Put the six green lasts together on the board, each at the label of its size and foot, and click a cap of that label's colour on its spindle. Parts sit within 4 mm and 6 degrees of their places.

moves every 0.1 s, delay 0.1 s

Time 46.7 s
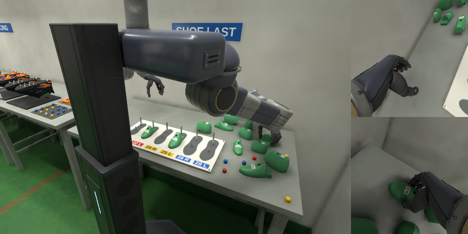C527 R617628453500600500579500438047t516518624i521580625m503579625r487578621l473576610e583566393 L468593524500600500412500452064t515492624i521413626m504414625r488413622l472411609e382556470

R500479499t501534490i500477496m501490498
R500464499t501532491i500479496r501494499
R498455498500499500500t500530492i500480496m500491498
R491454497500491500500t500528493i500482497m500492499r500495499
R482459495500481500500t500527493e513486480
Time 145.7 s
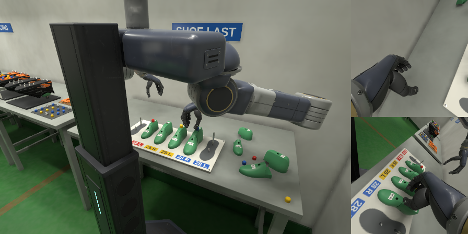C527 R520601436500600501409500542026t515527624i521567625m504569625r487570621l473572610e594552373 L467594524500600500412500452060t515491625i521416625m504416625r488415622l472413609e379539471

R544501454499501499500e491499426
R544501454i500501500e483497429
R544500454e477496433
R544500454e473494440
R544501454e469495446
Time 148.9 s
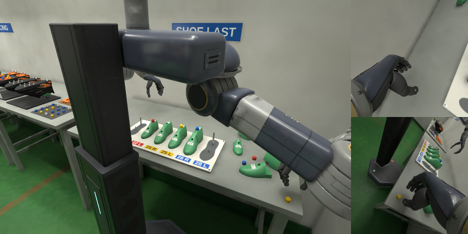C527 R596612362500600500411500546030t515524625i521569625m504569625r487570621l473572610e566549304 L467594524500600500412500452060t515491625i521416625m504416625r488415622l472413609e379539471

R500525500e502509504
R500526500
R499524500t500506499i500496500m500496500r500497500l500496500
R499519500t500512499i500489500m500489500r500489500l500489500
R499514499t500505499i500499500m499500500r500495500l500495500
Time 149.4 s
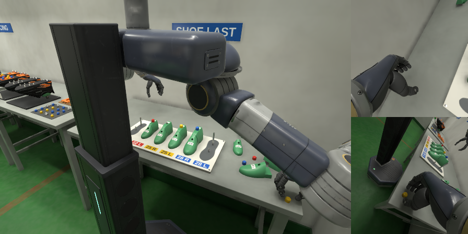C527 R596624362500600500411500546029t515525625i521569625m504568625r487569621l473571610e566555306 L467594524500600500412500452060t515491625i521416625m504416625r488415622l472413609e379539471

R499508499t500501500i500498500m500498500l500497499
R499504499t500502500i500495500m500496500r500497500l500497500
Rt500502500i500495500m500495500l500496500
R500500500t500503500i500495500m500495500
Rt500499500m500499500r500496500l500496500
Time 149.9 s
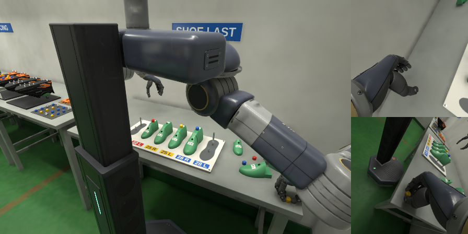C527 R596629362500600500411500546013t515532624i521560626m504560625r487560621l473561609e566557306 L467594524500600500412500452060t515491625i521416625m504416625r488415622l472413609e379539471

Rt500504499i499496499r500495500l500495500
Rt501510497i499495498m500498499
Rt501513496i499494497
Rt501509498i500496499
Ri500494498m500497499r500499500l500499500
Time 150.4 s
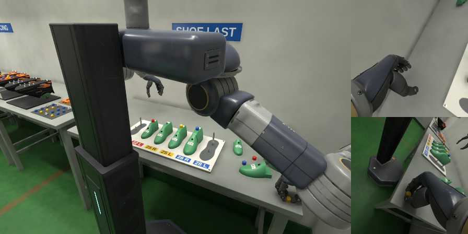C527 R596629362500600500411500546010t515534624i521559625m504559625r487555621l472556609e566557307 L467594524500600500412500452060t515491625i521416625m504416625r488415622l472413609e379539471

hold
Rt501509498i500492498m501496499r500498500l500499500
hold
R499498499t501510497l500499500
R499489499t501511496m500496498
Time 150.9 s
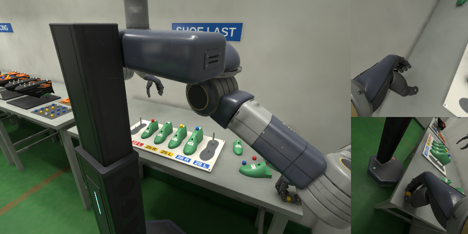C527 R596629362500600500411500546009t515534624i522558626m504559626r487553621l472555609e566557307 L467594524500600500412500452060t515491625i521416625m504416625r488415622l472413609e379539471

R499477499e501487496
R499464500e500482494
R498455501e500479494
R490453509t502512496i499492497e499479494
R480457519t502513496m500495498e500482496
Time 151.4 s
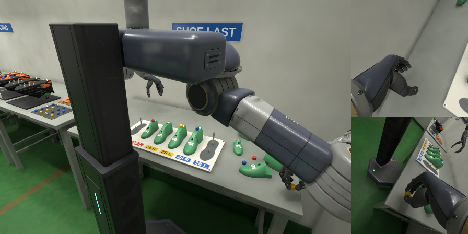C527 R595611363501600500411500546009t515535624i522558626m504559625r487552621l472554609e566550304 L467594524500600500412500452060t515491625i521416625m504416625r488415622l472413609e379539471

R469470531e501489498
R461483539e504497502
R457492544e509504507
R455497545e514508513
R455500545e518508516
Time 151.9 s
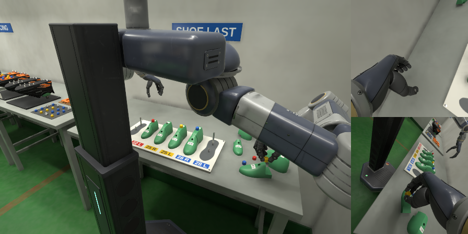C527 R576600382501600500411501546009t515535624i522558626m504559625r487552621l472554609e568545304 L467594524500600500412500452060t515491625i521416625m504416625r488415622l472413609e379539471

R455501545e523507522
R455500545e528507531
R455500546e532505538
R455500546e533505546
R455500546e532505554
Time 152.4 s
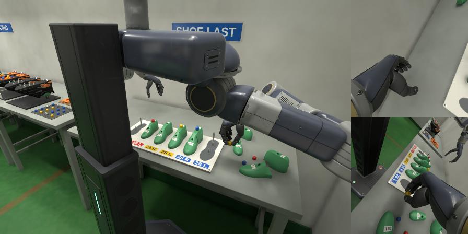C527 R553600404501600499411501546009t515535624i522558626m504559625r487552621l472554609e582548320 L467594524500600500412500452060t515491625i521416625m504416625r488415622l472413609e379539471

R455500546e529505562
R455500546e524504569
R455500546e517502574
R455500546e508501577
R456500547e499500578
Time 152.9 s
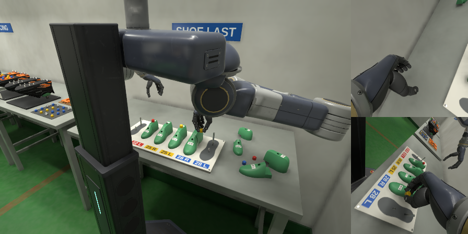C527 R526600431500600499411501545009t515535624i522558626m504559625r487552621l472554609e595549356 L467594524500600500412500452060t515491625i521416625m504416625r488415622l472413609e379539471

R456501547e491500575
R455501546e483499572
R455501546e477500566
R457504545e471502560
R460508542e468503552
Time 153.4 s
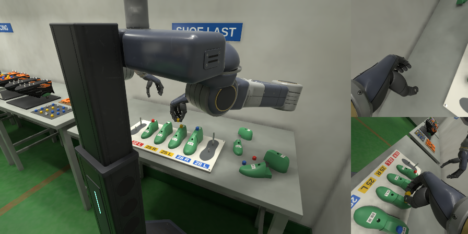C527 R501600455500600499411501545009t515535624i522558626m504559625r487552621l472554609e588549396 L467594525500600500412500452060t515491625i521416625m504416625r488415622l472413609e379539471

R469513533e473507536
R481517521e481509521
R492515510e490508509
R497510504e496506503
R500506500
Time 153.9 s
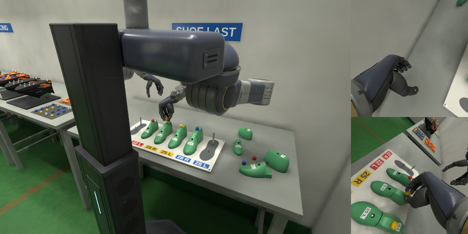C527 R488607468500600499411501546009t515535624i522558626m504559625r487552621l472554609e575551413 L467594524500600500412500452060t515491625i521416625m504416625r488415622l472413609e379539471

hold
hold
hold
R500500499
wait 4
R501499498
hold
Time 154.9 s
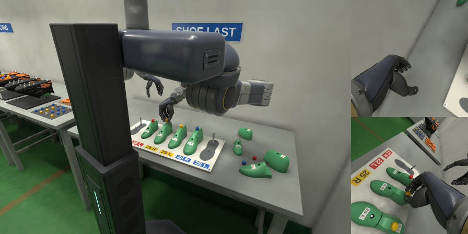C527 R488608468500600500411500546009t515535624i522558626m504559625r487552621l472554609e575552413 L467594524500600500412500452060t515491625i521416625m504416625r488415622l472413609e379539471

hold
hold
hold
R499500499500500501500
R499502499
R500504499
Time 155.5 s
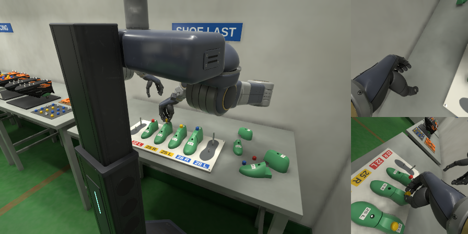C527 R488608468500600500411500546009t515535624i522558626m504559625r487552621l472554609e575553413 L467594524500600500412500452060t515491625i521416625m504416625r488415622l472413609e379539471

R500505498
R500504498
R500503499
hold
hold
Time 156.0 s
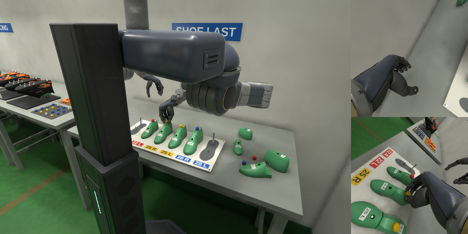C527 R488611468500600500411500546009t515535624i522558626m504559625r487552621l472554609e575554412 L467594524500600500412500452060t515491625i521416625m504416625r488415622l472413609e379539471

hold
Rt500506498i499495498m500497499
R500500498t500501500i500499500m500499500
R500499498t500499500i500502500m500502500r500502500l500502500
R500498498t500498500i500503500m500503500r500503500l500503500
R500495499t500497500i500504500m500504500r500505500l500505500
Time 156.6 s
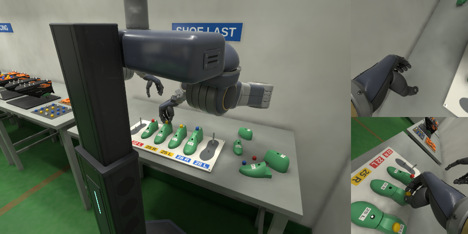C527 R488611468500600500411500546012t515533624i522560626m503560626r487553621l472555609e575554412 L467594524500600500412500452060t515491625i521416625m504416625r488415622l472413609e379539471

R500493499t500494500i500507500m500507500r500509500l500509500
R499491499t500495500m500505500r500512500
R497490501l500508500
R493492504l500506500
R489495507e491495511
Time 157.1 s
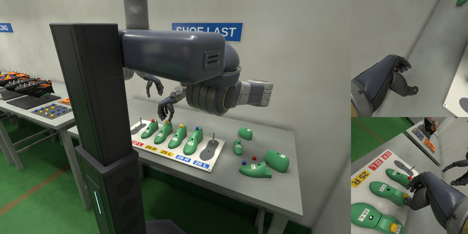C527 R487607469500600500411500546025t515527624i522567626m503567625r487567621l472566609e574553413 L467594524500600500412500452060t515491625i521416625m504416625r488415622l472413609e379539471

R490499506e491496510
R494503503m501500500
R497507500
R499510499
R500511499
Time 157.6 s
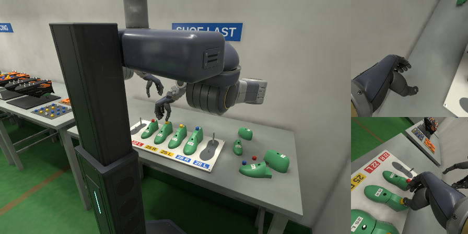C527 R483608471500600500411500546025t515527624i522567626m504567626r487567621l472569609e571552417 L467594525500600500412500452060t515491625i521416625m504416625r488415622l472413609e379539471

R501514499
R501515499
Rt499500502
hold
R501514498
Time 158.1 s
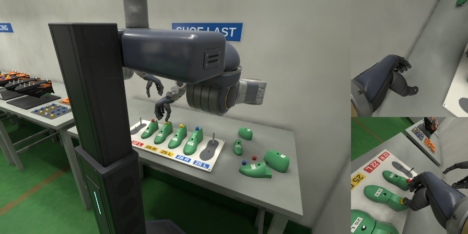C527 R483608472500600500411500546026t516526624i522567626m504567626r487567621l472569609e570553417 L467594524500600500412500452060t515491625i521416625m504416625r488415622l472413609e379539471

R501513498
R501504498
R504493496501500501500t498496501i499503500m500504500r500504500l500504500
R516484486501504501500t498486500i499511500m500512500r500512500l500512500e519491484
R529480474501510501500t500479499i500519500m500520500r500517501l500520500e531485471
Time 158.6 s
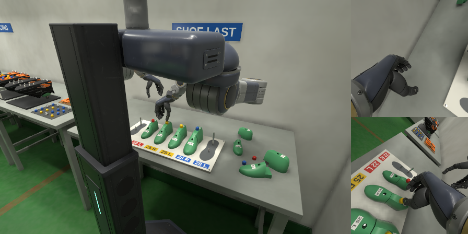C527 R484607471501600499411501546026t515526625i521568626m504567626r487568621l472570609e571552417 L467594525500600500412500452060t515491625i521416625m504416625r488415622l472413609e379539471

R540486465501514501500t501481499i500518500m500518500r500515501l501515499e536491457
R546494461501517500500t501489499r500512500e536495447
R548499460500518500500l500503499e532497440
R548500460500518500500e526499434
R548500460499518500500e519498430
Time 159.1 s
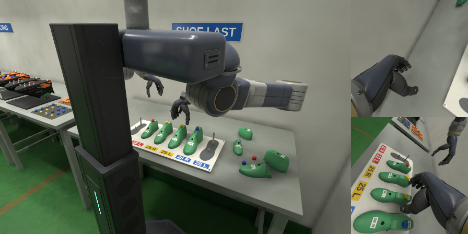C527 R508601452499600501429499570069t515505624i521589626m504589626r487590622l473588609e590547393 L467594524500600500412500452060t515491625i521416625m504416625r488415622l472413609e379539471

R548500460499518500500e512497425
R549500460499519499500e504495422
R549501459499519499500e494491421
R549501460499518499500e485488420
R549500460500518500500e473487421
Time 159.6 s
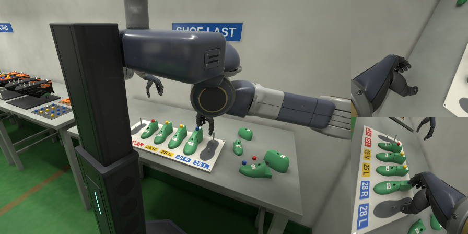C527 R535601431500600501458499591070t515504624i521589626m504589626r487590622l472592608e595545350 L467594524500600500412500452060t515491625i521416625m504416625r488415622l472413609e379539471

R549500460500518500500e465483426
R548500460499518500500
R548500460499519499500
R548502460499519499500
R547506461500518500500e456493464
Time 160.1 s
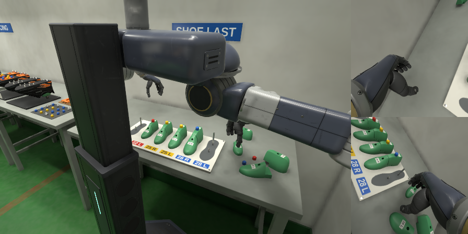C527 R562601411500600501492499600070t515504624i521589626m504589626r487590622l472592608e576538311 L467594524500600500412500452060t515491625i521416625m504416625r488415622l472413609e379539471

R545510464500516500500e464495474
R534514472500511500500
R520517483500506500500e491502496
R510515492e501495500
R503509497e505492503
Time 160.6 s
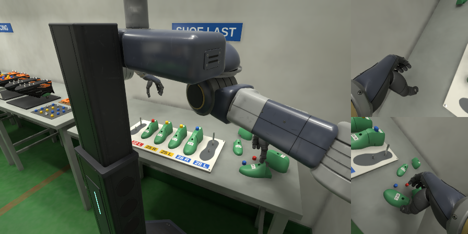C527 R581608397500600501513499599070t515504624i521589626m504589626r487590622l472592608e560537298 L467594524500600500412500452060t515491625i521416625m504416625r488415622l472413609e379539471

R500504498e505491504
R499502499e505492504
hold
hold
hold
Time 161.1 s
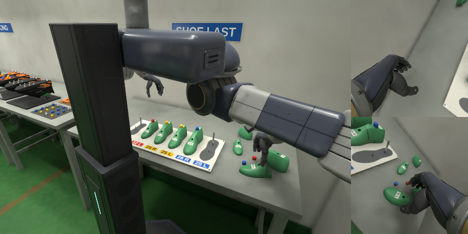C527 R581610396500600501513499599070t515504624i521589626m504589626r487590622l472592608e562533299 L467594524500600500412500452060t515491625i521416625m504416625r488415622l472413609e379539471

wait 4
R499505499499501500500e504498502
R499512499e508497505
R500519499e511497507
R500524499e510506507
R499525499e506514504 Le500500500
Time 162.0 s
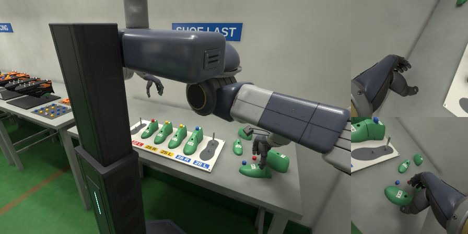C527 R581615396500600500514500599070t515504624i521589626m504589626r487590622l472592608e565532301 L467594524500600500412500452060t515491625i521416625m504416625r488415622l472413609e379539471

R499524499t500505500i500498500m500496500r500496500l500496501e504518504
R499519499t500513500i500490500m500488500r500488500l500488501e502515502
R499513499t500513500m500488500l500488500e501510501
R500508499t500511500i500490500m500489500r500488500l500490499e501507502
R500504500t500498500i500499500m500498500r500495500l500497500e501505502
